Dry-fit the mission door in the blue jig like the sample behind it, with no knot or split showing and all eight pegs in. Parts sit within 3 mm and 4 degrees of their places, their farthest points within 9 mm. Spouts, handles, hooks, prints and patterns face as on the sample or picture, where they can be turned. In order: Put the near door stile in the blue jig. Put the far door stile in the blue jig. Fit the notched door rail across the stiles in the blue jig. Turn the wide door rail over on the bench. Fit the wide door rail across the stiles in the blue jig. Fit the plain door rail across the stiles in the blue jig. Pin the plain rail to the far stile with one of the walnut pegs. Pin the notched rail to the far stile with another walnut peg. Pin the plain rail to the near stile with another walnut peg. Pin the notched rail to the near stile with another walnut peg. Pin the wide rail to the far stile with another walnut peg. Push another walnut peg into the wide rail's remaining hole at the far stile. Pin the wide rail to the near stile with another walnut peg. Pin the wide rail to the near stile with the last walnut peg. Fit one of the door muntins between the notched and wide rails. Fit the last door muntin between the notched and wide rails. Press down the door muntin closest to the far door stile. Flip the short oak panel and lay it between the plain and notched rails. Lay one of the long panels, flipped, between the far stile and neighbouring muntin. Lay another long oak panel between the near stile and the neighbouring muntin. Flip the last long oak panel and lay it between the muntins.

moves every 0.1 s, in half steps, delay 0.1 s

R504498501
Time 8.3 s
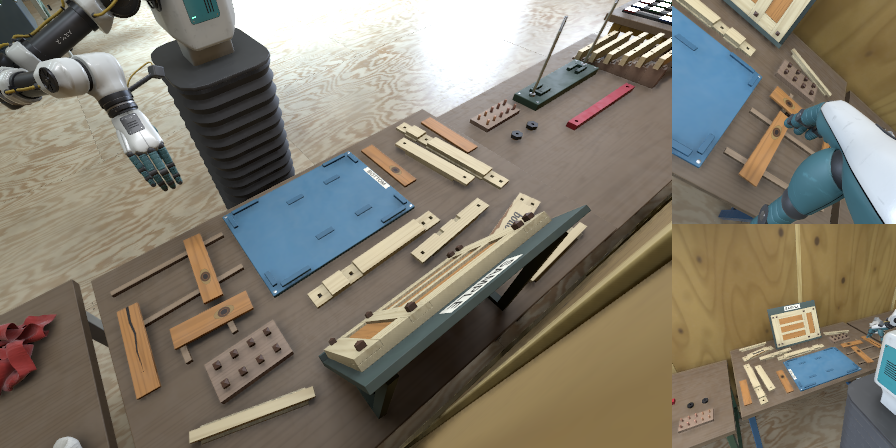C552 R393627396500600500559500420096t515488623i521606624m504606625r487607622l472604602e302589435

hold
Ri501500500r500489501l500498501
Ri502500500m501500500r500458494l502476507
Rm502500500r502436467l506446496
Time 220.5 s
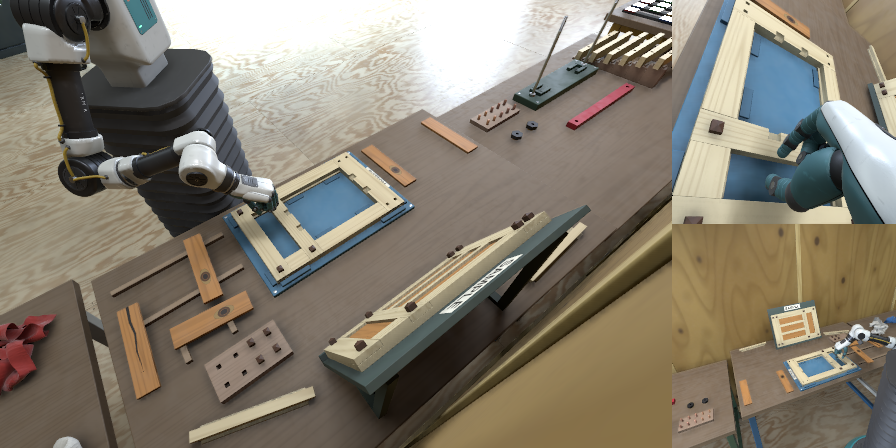C552 R443666388501600499598500519011t515529624i515565625m506543574r490540565l478539559e342626392

R511498363498554500500
R511496363500554500500
R510496361500552500500
R511498363498552500500
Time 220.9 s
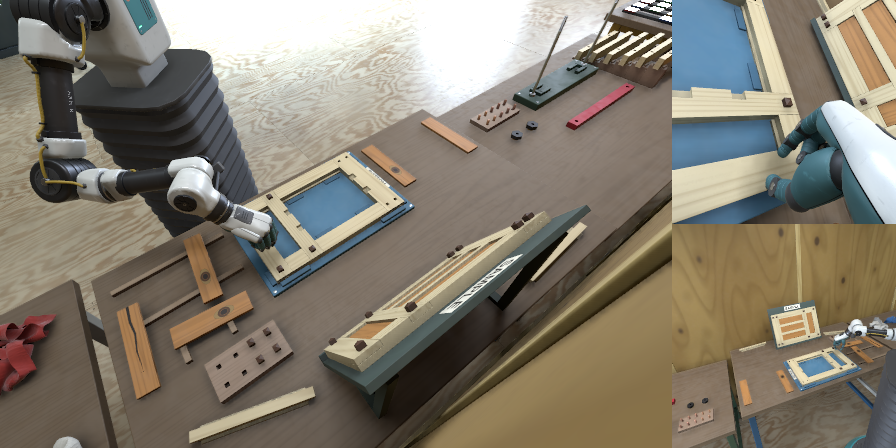C552 R446666360500600500599500483011t515529624i515565625m506544574r490540566l478539560e344618381

R510498361498552502500
R509498363500552502500
R509498365500552500500
R509498365498554500500
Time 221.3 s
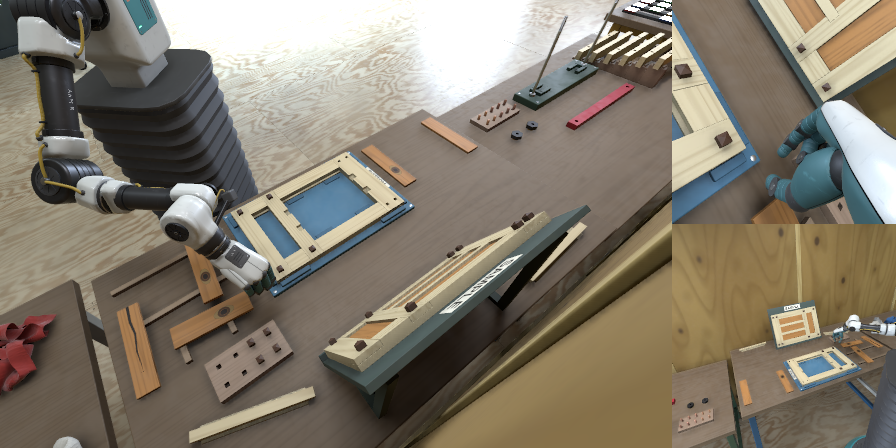C552 R448666332499600500587501450011t515529624i515565625m506544574r490540566l478539560e355616377

R509498367498552500500
R509498381498546502500
R507500401500540502500
R505506438500526502500
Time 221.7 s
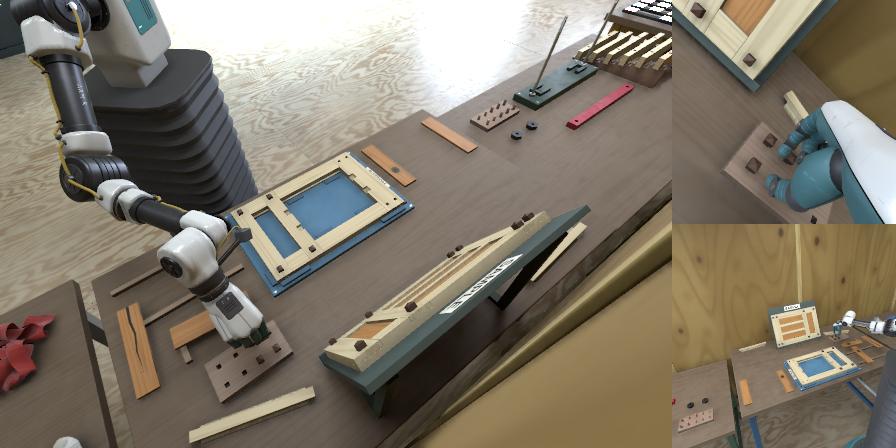C552 R449666309500600501568500427011t515529624i515565625m506544574r490540566l478539560e369614377

R502510470498514500500
R501508494
hold
hold
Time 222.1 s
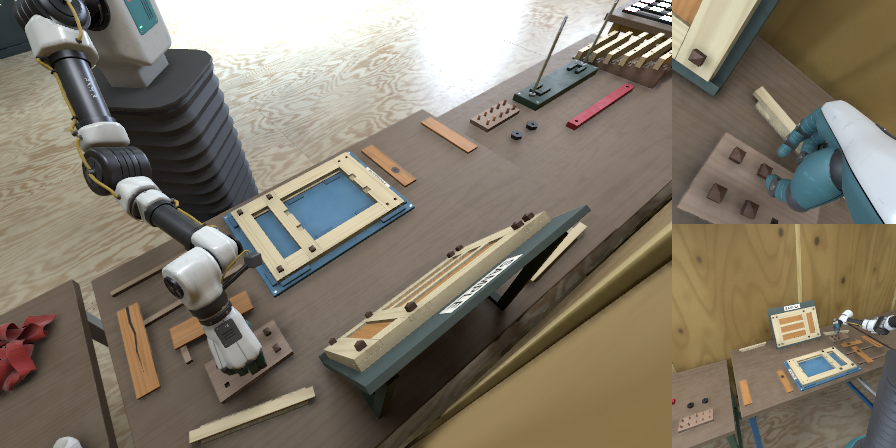C552 R450668299500600501558501418011t515529624i515565625m506544574r490540566l478539560e381610378

hold
R499498504
hold
hold
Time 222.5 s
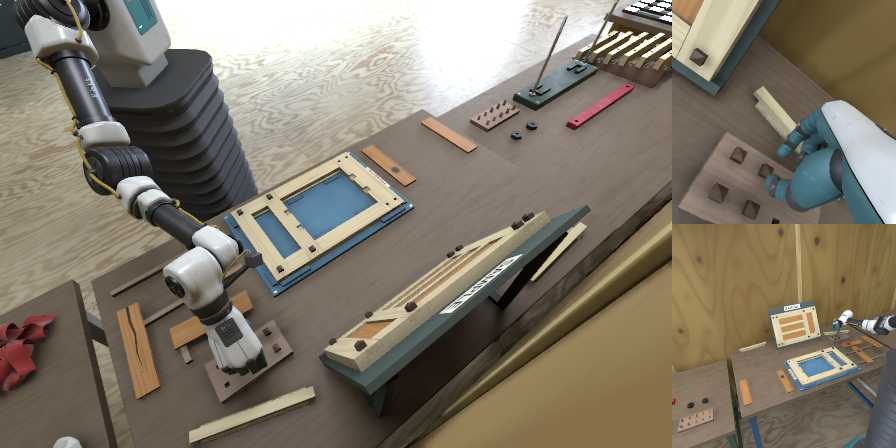C552 R450668299500600500558500418011t515529624i515565625m506544574r490540566l478539560e381610378

R499504504
R497516503
R497524503
R497524503
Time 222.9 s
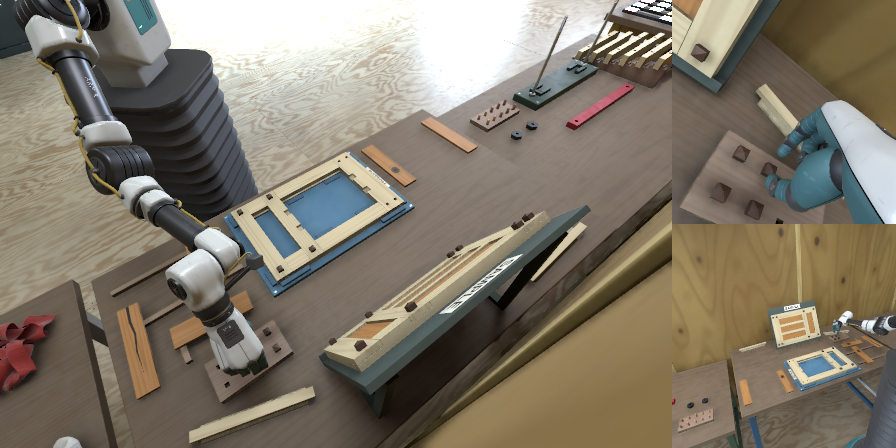C552 R450671300500600500558500418011t515529624i515565625m506544574r490540566l478539560e382610379

R497520503
R499516504
R499506504
hold
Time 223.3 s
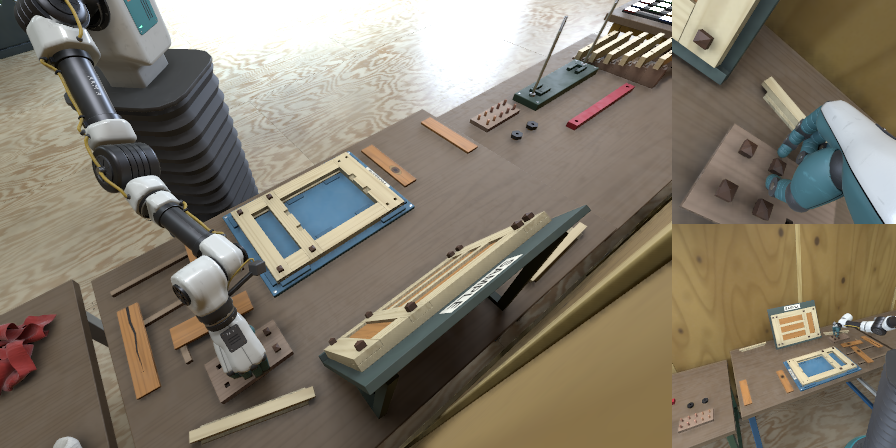C552 R450676300500600500558500418011t515529624i515565625m506544574r490540566l478539560e385610380

R495496503
hold
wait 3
R495494505
R493494505
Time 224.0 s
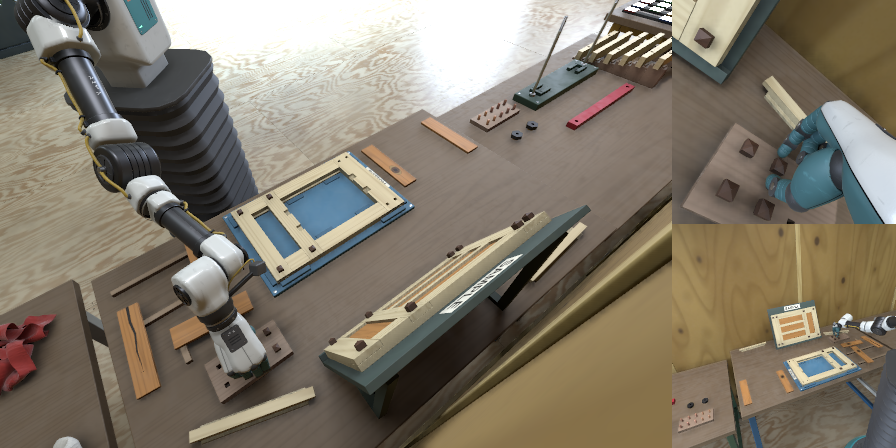C552 R450676299500600500558500418011t515529624i515565625m506544574r490540566l478539560e385610380

hold
hold
hold
Rt500505500i500496500
hold
